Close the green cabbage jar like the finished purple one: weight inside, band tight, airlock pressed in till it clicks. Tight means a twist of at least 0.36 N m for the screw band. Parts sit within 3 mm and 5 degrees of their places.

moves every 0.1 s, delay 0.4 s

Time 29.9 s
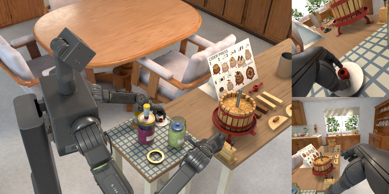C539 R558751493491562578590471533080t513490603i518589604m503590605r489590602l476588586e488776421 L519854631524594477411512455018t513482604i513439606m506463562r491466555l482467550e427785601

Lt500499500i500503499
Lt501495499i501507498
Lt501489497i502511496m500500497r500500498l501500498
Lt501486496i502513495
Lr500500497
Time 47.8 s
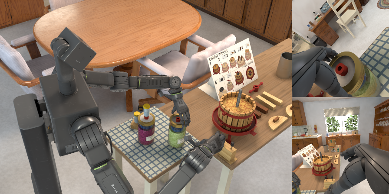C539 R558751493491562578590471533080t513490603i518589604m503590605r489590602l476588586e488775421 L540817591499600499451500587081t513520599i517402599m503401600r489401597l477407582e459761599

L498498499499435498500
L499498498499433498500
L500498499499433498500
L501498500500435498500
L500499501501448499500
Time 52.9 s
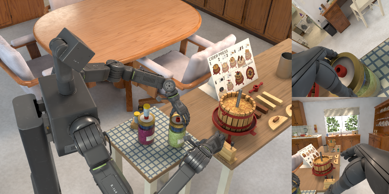C539 R558751493491562578590471533080t513490603i518589604m503590605r489590602l476588586e488776421 L540818591500600501443499582081t513514602i518403601m503409605r489414602l477415587e459753605

L498499501501454500500t500503497i500492493l500494496
L498499500500449499500i500496496m501498499r501496497
L497499498499448499500t501500500i500503500l500498498
L497499497498448499500i500504502e493498507
L499499498499446499500
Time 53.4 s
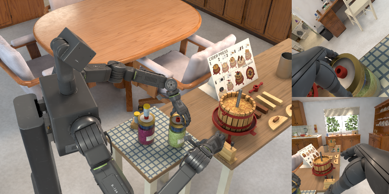C539 R558751493491562578590471533080t513490603i518589604m503590605r489590602l476588586e488776421 L540818591499600501428498570081t511519599i518400599m503402601r489403599l477407582e453752612

L500498499500444498500l499498498
L501498501501443498500
L500498501501442498500e518513477
L500498501501447499500
L499499500501464500500
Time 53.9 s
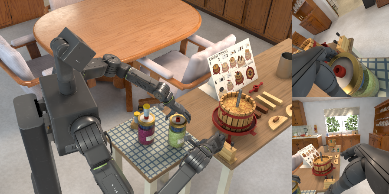C539 R558751493491562578590471533080t513490603i518589604m503590605r489590602l476588586e488776421 L539818590498600500400498497081t512520598i518401598m504401600r490401597l477407582e450751615

L499500501501482500500
L498500501
hold
hold
Lt500497502i500502502m500503502r500503502l500508505
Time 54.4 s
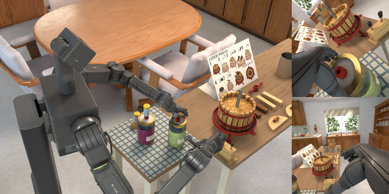C539 R559751493491562578590471533080t513490603i518589604m503590605r489590602l476588586e488776421 L540817590500600500428500431081t512519598i518402598m504401600r490401597l477406582e456756607

Lt500496503i500504503m500505503r500504503l500509506
Li500505503r500504503
Lt500496502i500507504m500505503r500505503l500504502
Lt500492503i500506503m500505502r500506503l500504502
Lt500492503i500506503m500505502r500506502l500504502
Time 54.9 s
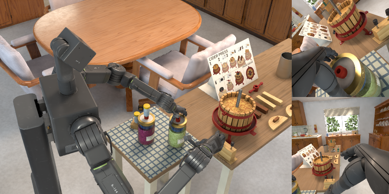C539 R558751493491562578590471533080t513490603i518589604m503590605r489590602l476588586e488776421 L540817590500600501429501429081t512518599i518402599m504403601r490402598l477411585e456756607

Li500502500m500505501r500506501l500505502
Lt501499500i500502501m500499500r500505500l500502501
Lt501489503i500508503m500501500l500494497
Lt501480504i500513504m500504500
L498501500499501500500t500474504i499516505m500507501
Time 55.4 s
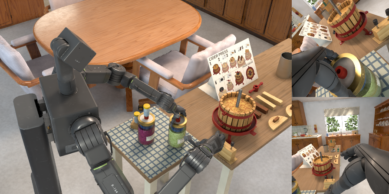C539 R558751493491562578590471533080t513490603i518589604m503590605r489590602l476588586e488776421 L540817590500600501429501429081t512512603i518407603m504410605r490411602l477420590e456756607

L499504500499506500500
L499507500500515500500t501472504i499519505m500510502r500505501l499501500e496497506
L499508501500531501500i500520505
L499508501500544501500
L498508500499553501500
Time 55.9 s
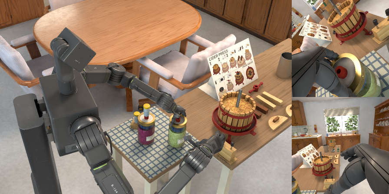C539 R558751493491562578590471533080t513490603i518589604m503590605r489590602l476588586e488776421 L540817590501600500429501430081t512510603i518408603m503410605r490414602l477417588e456756607

L498508500499556501500e491485516
L498508500499554501500e497482510
L498507500500551500500e504490502
L498507501500549500500e505502495
L499507501500549500500e508514486
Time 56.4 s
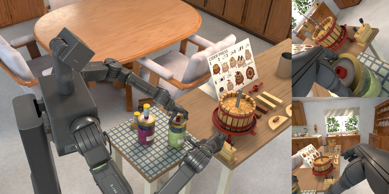C539 R558751493491562578590471533080t513490603i518589604m503590605r489590602l476588586e488776421 L540818590500600501402500478081t511511603i517409603m503411605r489415602l477420590e450751615

L499507500499550500500t501485504i500509503m500504501r500502500l500499499e516519477
L499507500499553501500t499500500i499500500m500499500r500499500l500501500
L498506499499546500500t498500500i500499500r500498500l500499500
L497503498499528500500t498500499i500499499m500498499r500498500l500497499
L497499499499508500500t499500500i500501500m500498499r500497500l499495498
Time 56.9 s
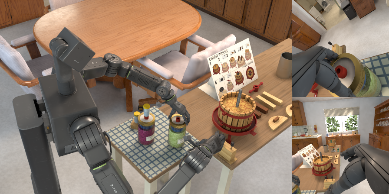C539 R558751493491562578590471533080t513490603i518589604m503590605r489590602l476588586e488775421 L540818590500600501415499553081t512511603i518409603m503411605r489416602l477420590e453750613

L497496500500493500500t499499500i500500499m500497498r500497500l500495498
L497497501501478500500t500502498i501492495m500492496r500489496l500492496
L497498501501463500500t501503496i501491493m501493496r500489495l500488493
L497499501500453500500t500503497i501491492l500490493e480484528
L497499500499450499500t501501500i500500498
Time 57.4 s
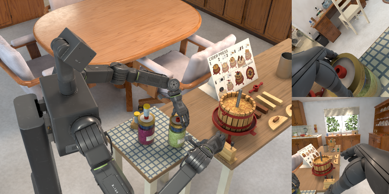C539 R559752493491562578590471533080t513490603i518589604m503590605r489590602l476588586e488776421 L540818590500600500448500585081t511517600i517406602m502409604r489413602l477419589e459753606

L497499498498451499500i500503502e493483513
L498499497498452499500t502500500l499497497
L499499498499451499500
L500498500500448499500
L501498501501445498500l499497497
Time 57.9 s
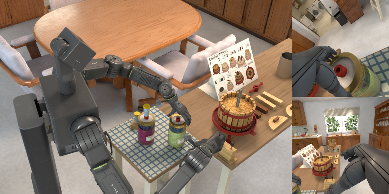C539 R558751493491562578590471533080t513490603i518589604m503590605r489590602l476588586e488776421 L540818591499600502409498541081t511520598i518399596m503401600r489401597l478408583e451746616

L501498501501443499500e515516478
L500499501501447499500
L499499500501464499500l499497497
hold
hold
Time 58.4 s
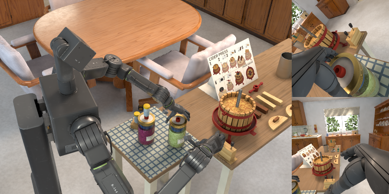C539 R558751493491562578590471533080t513490603i518589604m503590605r489590602l476588586e488775421 L540818590499600500406499465081t513520599i518401599m503401600r489401597l477408582e453751612

Lt500496502i500504503m500504502r500504502l499507505
Lt500494503i500506503m500505503r500506503l500508506
Li500508504m500505503
Lt500496502i500508504m500505503r500505503
Lt500495502i500501500m500505502r500504502
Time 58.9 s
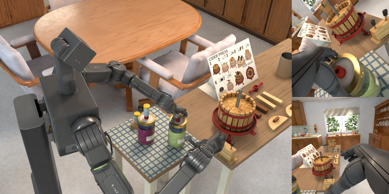C539 R558751493491562578590471533080t513490603i518589604m503590605r489590602l476588586e488776421 L540818590501600500428501431081t513520599i518402599m503401600r489401597l477407582e457754608

Lm500505502r500504502
Lt500496502m500505501r500504501l499496498
Lt500499500i500502501m500499500r500504500
Lt500490502i500507503m500502500r500503500
Lt500481503i499512504m500506501l500501500
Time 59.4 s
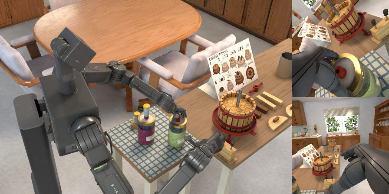C539 R558751493491562578590471533080t513490603i518589604m503590605r489590602l476588586e488776421 L540818590500600501428501431081t513512602i518407602m503409605r489409601l477415587e457753608

L499500501500501500500t500476503i499514504m500508501
L499503501500506500500t500478503m500508501l501500500
L499506501499515500500t500474504i499519505m500513501r500506500l500497498
L499507501499530501500t499474504m501513501l500498499e489494514
L498507501499545501500t499473504r501504501l500502501e487489519
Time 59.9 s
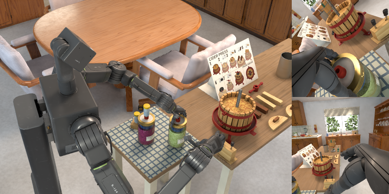C539 R558751493491562578590471533080t513490603i518589604m503590605r489590602l476588586e488776421 L540818590500600501428501431081t513509603i518408603m503410605r489413602l476413586e457753608

L497507501500554501500e488486519
L497507501500556500500i499517505m501510501r501504501l500502501e492484515
L497507501499552500500r501503501l500502501e498486508
L498507502499548500500l500502501
L499507502500546500500t501470504l499502501
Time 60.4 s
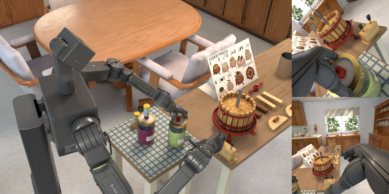C539 R558751493491562578590471533080t513490603i518589604m503590605r489590602l476588586e488776421 L540818590500600500406500465081t513511603i518409603m503411605r489415602l477414587e452750614

L499507502500545500500
L499507501500548500500t500483504i500510503m500506501r500501500l500499500
L499507501499552501500t498499500i500501500m500501500r500499500
L499506500499547500500t498501500i500499500m500499500l501498499
L498503499499530500500t497501499i499498499m500498500r500498500l500498499
